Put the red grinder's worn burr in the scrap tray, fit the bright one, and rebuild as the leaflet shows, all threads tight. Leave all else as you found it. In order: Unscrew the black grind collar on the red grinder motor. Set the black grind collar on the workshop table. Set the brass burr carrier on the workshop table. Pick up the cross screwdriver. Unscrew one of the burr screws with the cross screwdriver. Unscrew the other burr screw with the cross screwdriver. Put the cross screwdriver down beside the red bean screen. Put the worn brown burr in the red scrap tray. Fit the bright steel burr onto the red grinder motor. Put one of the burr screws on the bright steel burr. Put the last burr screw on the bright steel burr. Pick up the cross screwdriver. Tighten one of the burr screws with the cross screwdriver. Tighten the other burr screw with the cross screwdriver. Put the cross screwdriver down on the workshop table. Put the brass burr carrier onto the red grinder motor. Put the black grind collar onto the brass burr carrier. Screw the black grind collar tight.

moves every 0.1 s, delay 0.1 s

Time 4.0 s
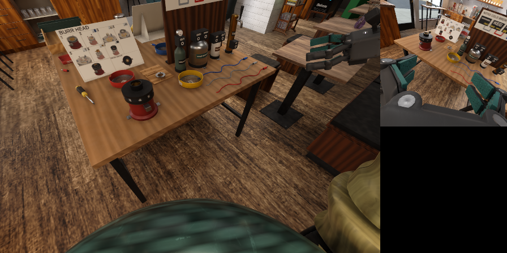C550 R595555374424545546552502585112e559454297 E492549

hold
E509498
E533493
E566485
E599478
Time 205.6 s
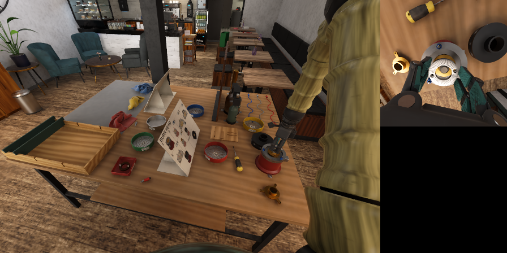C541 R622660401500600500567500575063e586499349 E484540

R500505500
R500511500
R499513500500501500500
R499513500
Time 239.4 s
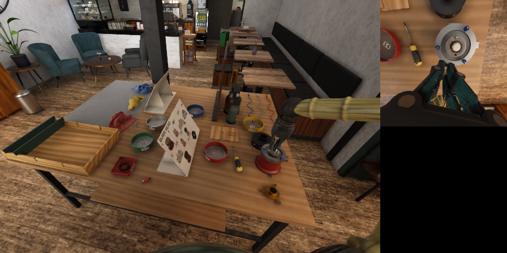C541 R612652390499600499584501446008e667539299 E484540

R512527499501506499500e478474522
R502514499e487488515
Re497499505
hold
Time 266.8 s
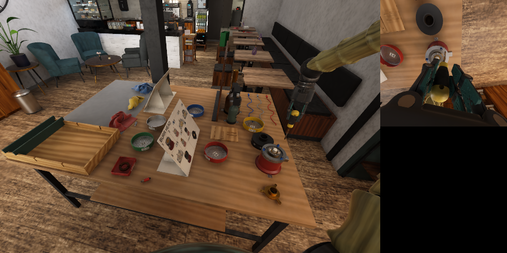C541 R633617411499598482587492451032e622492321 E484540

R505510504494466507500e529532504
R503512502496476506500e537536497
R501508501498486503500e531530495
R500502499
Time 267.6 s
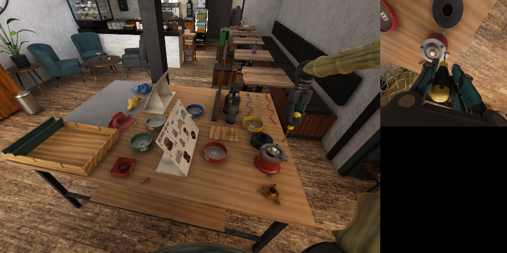C541 R633623412500597474600499497032e636509320 E484540

R495497498
R494498499
R493499499
R492500498
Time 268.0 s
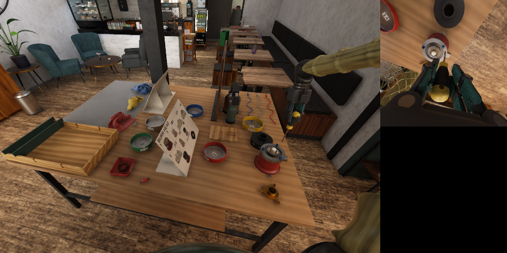C541 R631622412500596474600499497032e635508320 E484540

R490500498
R489501498
R489504498
R489506498
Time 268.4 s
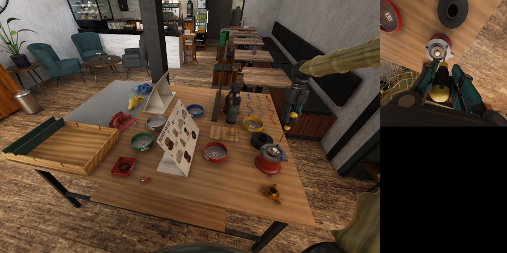C541 R628622412500597474600499497032e636507321 E484540

R491507499
R493508499
R493508499
R493507499
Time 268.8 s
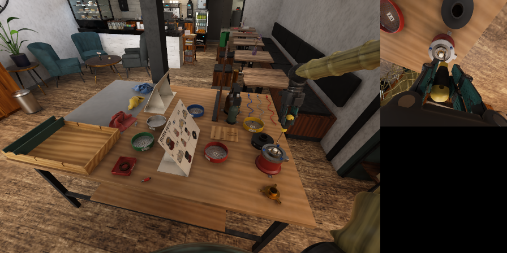C541 R626625412500596474600499497032e637508323 E484540

R494505499
R495504498
R496503498
R498502499
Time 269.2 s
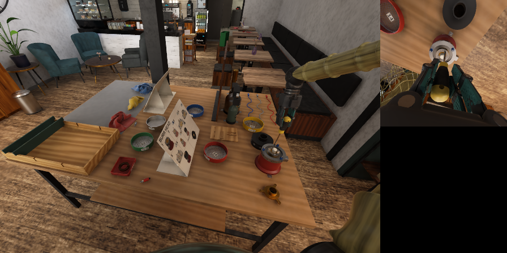C541 R623628411500596474600499497032e635509324 E484540

R499501500
R500501500
hold
hold
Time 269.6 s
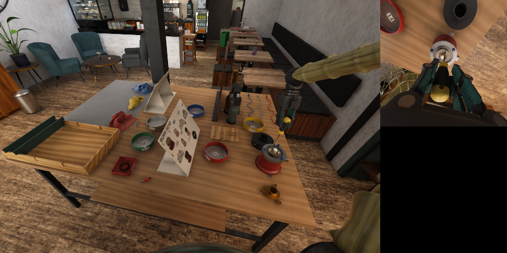C541 R624628411500597474600499497032e637509325 E484540

hold
hold
hold
R497497498
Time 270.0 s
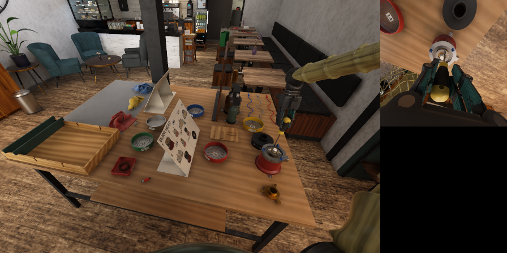C541 R624629411500596474600499497032e636509324 E484540

R497496498
R497497498
hold
hold
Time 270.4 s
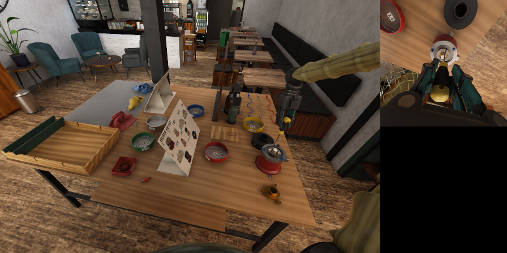C541 R623628411500597474600499497032e637509324 E484540

R500499500
hold
hold
hold
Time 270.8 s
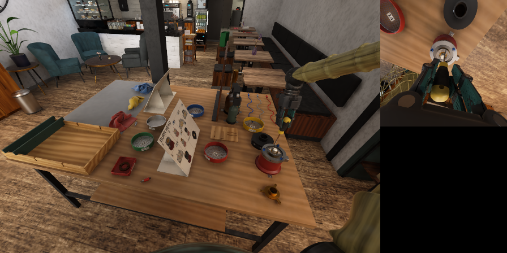C541 R623628411500596474600499497032e636509324 E484540

hold
hold
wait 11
R499500499
R499501499
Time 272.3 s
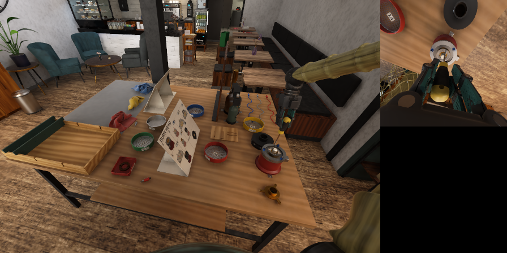C541 R623628411500596474600499497032e636509324 E484540

R499502499
R499502499
R500503498
R500503498
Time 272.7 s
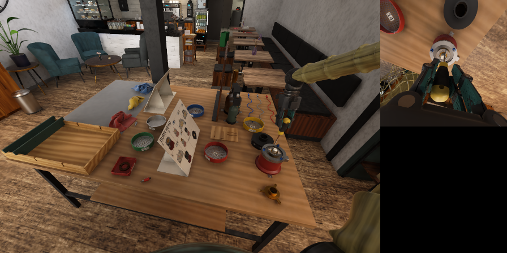C541 R623629411500596474600499497032e636509324 E484540

R499503498
R499502498
hold
hold
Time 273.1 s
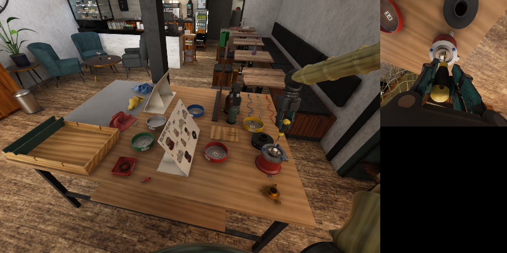C541 R623630410500597474600499497032e636509325 E484540

hold
R499501500502500500500
R499500500505500500500
R499500500508500500500
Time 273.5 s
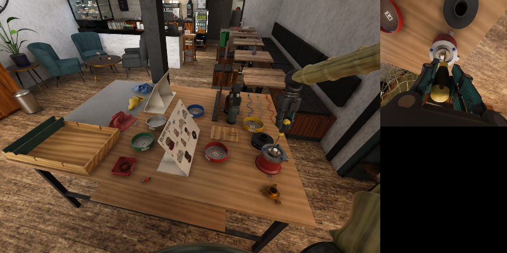C541 R624630410500597474600499497032e637509324 E484540

R499500499510500500500
R499500499512500501500
R499500499512500501500
R499500498510500501500
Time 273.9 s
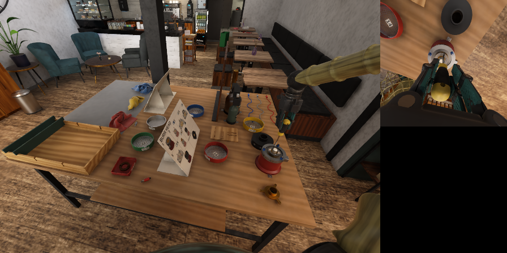C541 R624630410501599487600498497032e640506318 E484540

R498500499508500501500
R498500500505500501500
R498500501503500501500
hold
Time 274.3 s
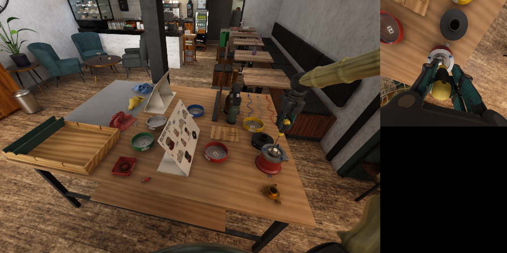C541 R623630410502600498600498497031e641504313 E484540

R499501500
R500501499501504501500
R501501495501522501500e496493497
R502501492501542502500
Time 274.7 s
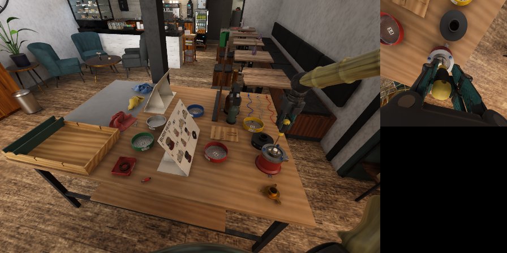C541 R624630410501600499600499494031e641503313 E484540

R502501492501551501500
R501501495500553500500
R500500497498553500500
R500500497498553500500
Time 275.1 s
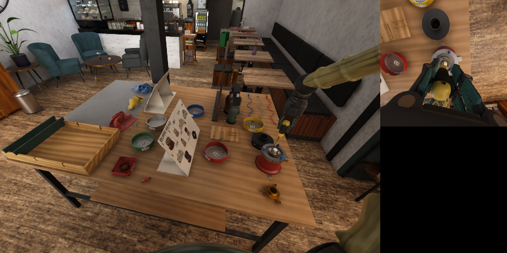C541 R625630407499600501573501431031e633495314 E484540

R500500497499553500500
R500500496498552499500
R499500496498552499500
R498500496497553500500
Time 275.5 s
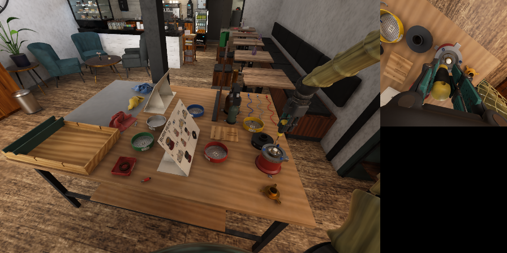C541 R625630406499600502511502401031e617487320 E484540

R498500497498553500500
R498500497498552500500
R497500497498552500500
R496500498498553500500
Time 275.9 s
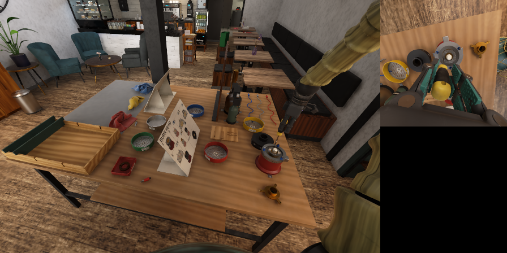C541 R625630405500600502437501423031e600482327 E484540

R495500498498552500500
R496500499499549500500e457503520
R497500499499530500500
R498500499498510500500
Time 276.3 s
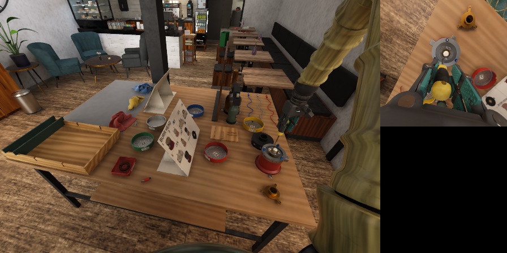C541 R624629405500600501400500491031e583482334 E484540

hold
R500500499499500501500
hold
R499496499
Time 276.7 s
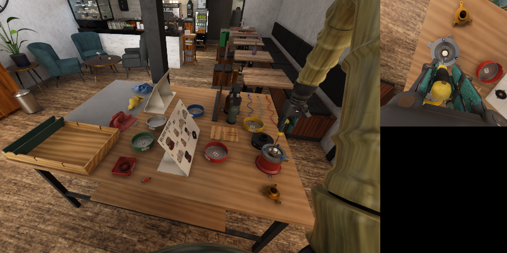C541 R623630405500600501400500509031e580482335 E484540

R499492499499497500500
R499490499499487500500
R500490501500474500500
R500490503500461500500
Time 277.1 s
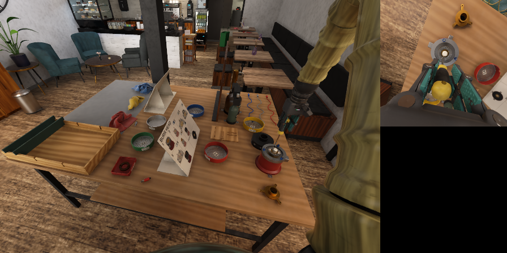C541 R623627405500600500400500501031e581481334 E484540

R500490504500452500500
R501491506501449500500
R501492508501449500500
R500493509500448500500e537507486
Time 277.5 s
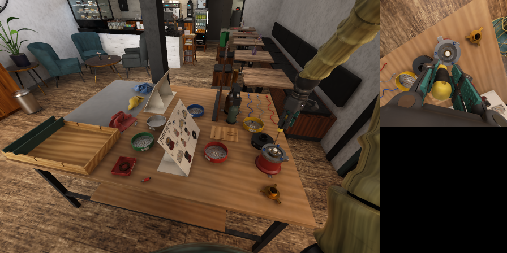C541 R623623407500600500421500438031e595480326 E484540

R500494510500448500500e537510488
R501495511500448500500e539513488
R501496510501449500500e539516489
R501496510501448500500
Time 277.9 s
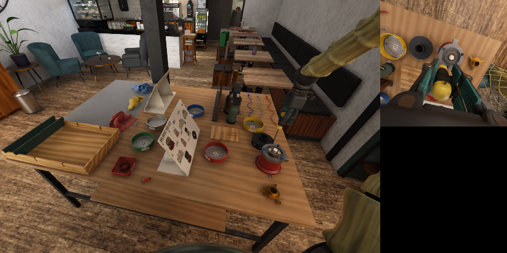C541 R624621411500600499488499401031e612484321 E484540

R500497509500448500500
R500498509500449500500
R500498509500448500500
R500499506500448500500
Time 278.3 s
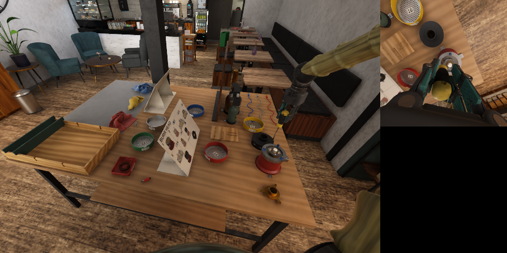C541 R624620415500600500562500422031e628493317 E484540

R500499504501450500500
R500499502501459500500
R499498501500471500500
R499499500500484500500
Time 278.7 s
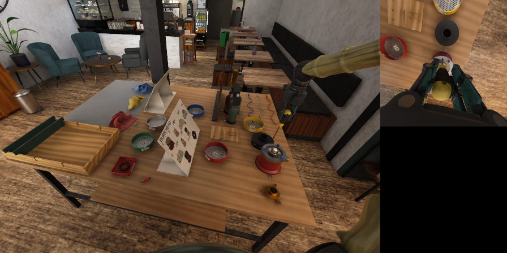C541 R625620418500600500598500482031e640503314 E484540

hold
hold
hold
hold
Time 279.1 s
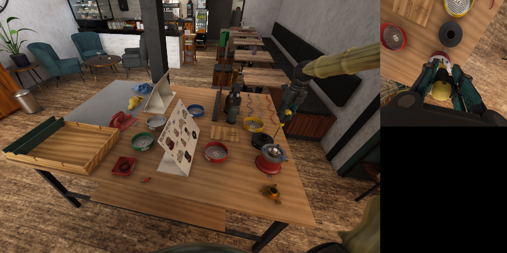C541 R625620418500600500600500496031e642505313 E484540

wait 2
R500500500
hold
R500500499
hold
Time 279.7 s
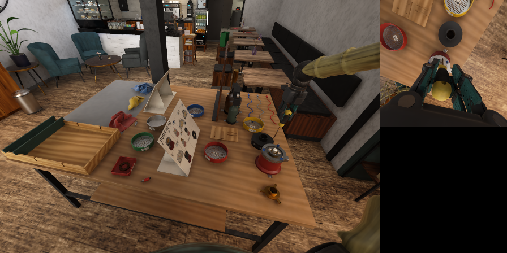C541 R625620418500600500600500496031e642505313 E484540

hold
R498502495
R498505490
R498507484
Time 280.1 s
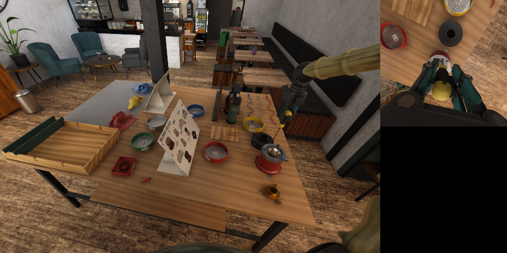C541 R625621417500600500600500496031e642505313 E484540

R497506481
R497506483
R497505488
R499507493499500500500
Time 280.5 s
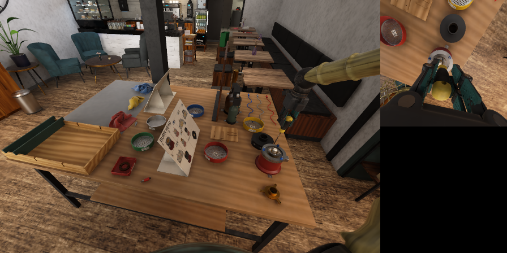C541 R624625410500600501600500496031e644503309 E484540

R499508497
R499505500
hold
hold
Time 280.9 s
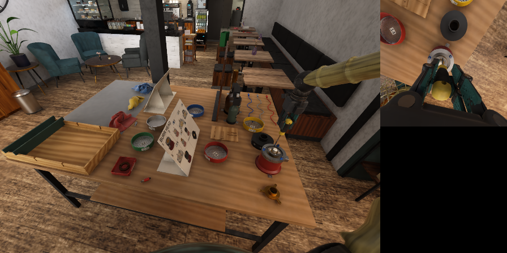C541 R624628408500600500600500496031e644504309 E484540

R499498499
hold
hold
R500502499
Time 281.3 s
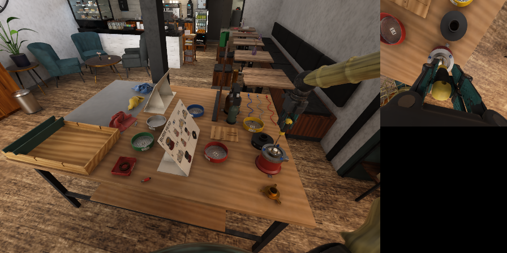C541 R624627409500600500600500496031e644504309 E484540

R500504498
R499505498
R499504499
hold
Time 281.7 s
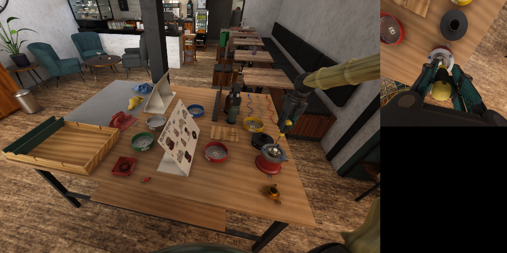C541 R624630408500600500600500496031e644504310 E484540

R499501499
hold
hold
R500501500
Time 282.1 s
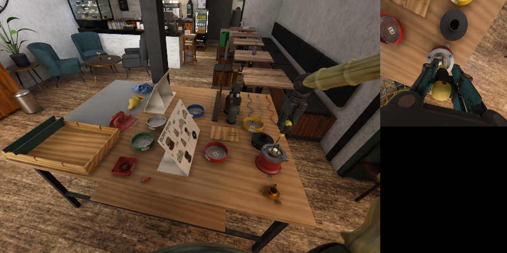C541 R624630408500600500600500496031e644504310 E484540

hold
R500501500500504500500
R500501499500523500500
R501502498500544500500e477481510
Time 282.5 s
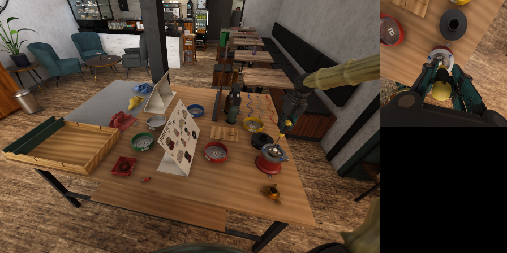C541 R625630408499600500599501490031e644504310 E484540

R500502497500554499500
R500502497499556499500
R500502497499556499500
R501502496499556500500
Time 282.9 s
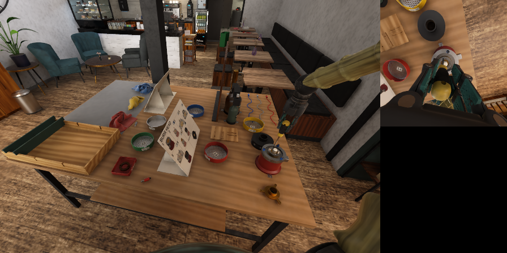C541 R625630407499600501562501422031e633495315 E484540

R500502496499556500500
R499502496498557499500
R498502497498556499500
R497502497498556499500
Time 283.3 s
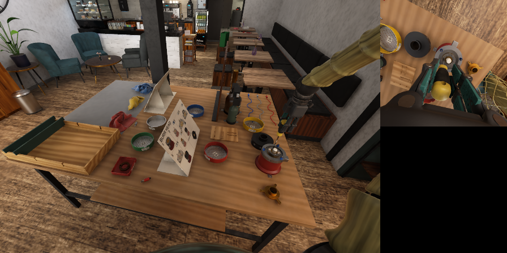C541 R625630406499600501493501400031e616487321 E484540

R497502497498556500500
R497502497498556500500
R497502497498556500500
R496502498498556500500
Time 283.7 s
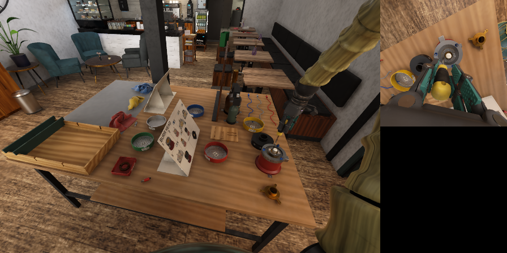C541 R624630405500600501415500448031e598483328 E484540

R495502500498556500500
R496502500498556500500
R496502501499557500500
R496502501499556500500e453513523
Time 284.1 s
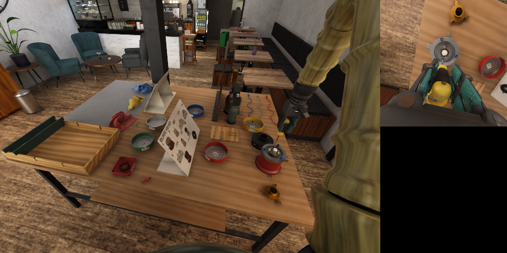C541 R623630405500600501404499529031e580483336 E484540

R497502502498556500500e452517524
R497502503498556500500
R498502503499556500500
R499502503499556500500e457524522
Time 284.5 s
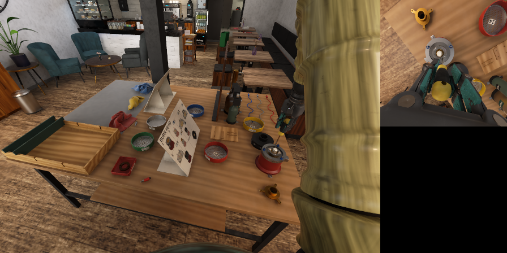C541 R623629407500600501458499591031e562488344 E484540

R500502503499556500500
R500502503499556500500
R501502502499556499500
R502502501499557499500e467531518
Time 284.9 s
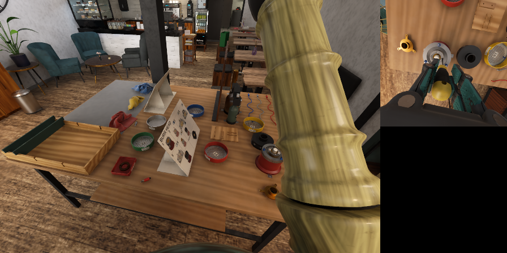C541 R623629408499600501540500592031e546497352 E484540

R502502501499556499500
R502502500499556500500e474530515
R503502499499556500500
R503502499499552499500
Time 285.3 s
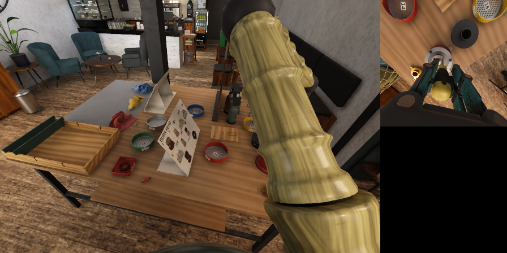C541 R624629408499600501595501530031e534509358 E484540

R501502499499533499500
hold
hold
hold
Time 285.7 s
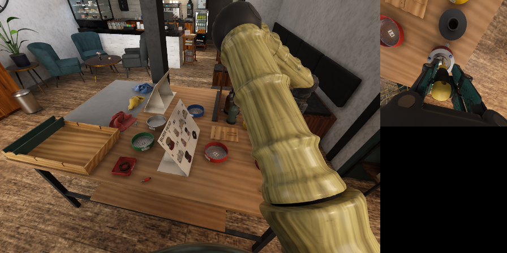C541 R625629408500600500600500491031e530515361 E484540

R499498500e495503500
R499494500500496499500
R497492500500477499500
R496493499500456500500e513478491
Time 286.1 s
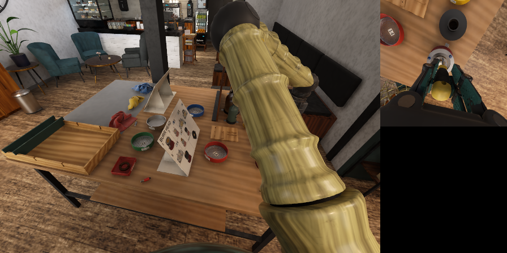C541 R625628408500600500600500498031e528515360 E484540

R496497498500446500500e518475489
R497499499500444500500e522474488
R497500499500444500500
R497499498500444500500
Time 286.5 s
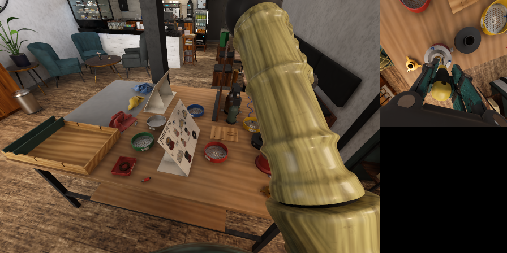C541 R623628408500600500571500570031e535505356 E484540

R497498496500444500500e529475485
R498498496500444500500e530477484
R498499496500444500500
R499500496500445500500
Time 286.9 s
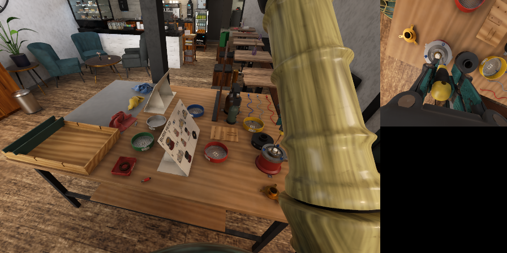C541 R623627407500600500494500600031e548494349 E484540

R500499496500444500500
R501499496500444500500
R501499497500444500500
R502499498500445500500e539490482
